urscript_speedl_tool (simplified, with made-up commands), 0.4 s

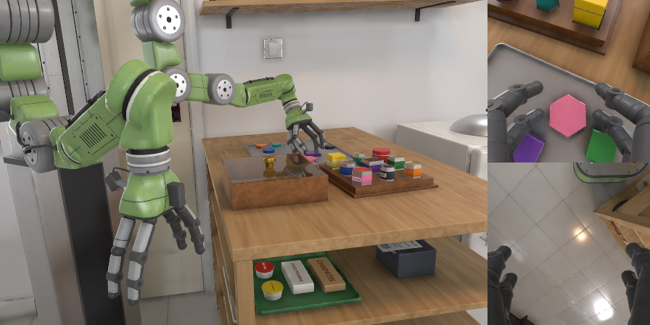R -137 299 520, 0 100 0, 49 0 87, 126, tips 18 -74 147, 18 74 147, -18 74 147, -18 -74 147. L 216 326 1306, 31 82 -48, -84 0 -54, 59, tips 18 38 147, 18 -38 147, -18 -37 147, -18 38 147. Base. Camera 1226, -1 27 96, 100 4 0

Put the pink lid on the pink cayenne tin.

right: speedl(in_tool([0.000, 0.000, 0.000, 0.00, 0.00, 0.00]), a=5)
right: rq_move(0)
right: set_thumb([0.000, 0.000, 0.000])
right: set_index([0.000, 0.000, 0.000])
right: set_middle([0.000, 0.000, 0.000])
right: set_ring([0.000, 0.000, 0.000])
left: speedl(in_tool([-0.028, -0.002, 0.042, 0.01, 0.00, -0.02]), a=5)
left: rq_move(134)
left: set_thumb([0.000, 0.000, 0.000])
left: set_index([0.000, 0.000, 0.000])
left: set_middle([0.000, 0.000, 0.000])
left: set_ring([0.000, 0.000, 0.000])
set_base([0.000, 0.000, 0.000])
